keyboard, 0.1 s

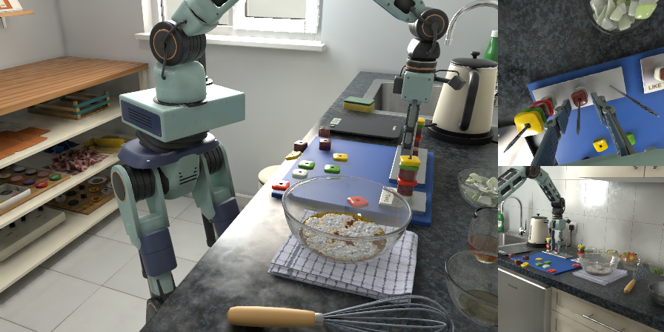R 379 379 960, 0 100 0, -38 0 -93, 49. Base. Camera 442, 0 41 91, 100 0 0

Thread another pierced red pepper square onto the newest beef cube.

> a21 r4 s1 q1
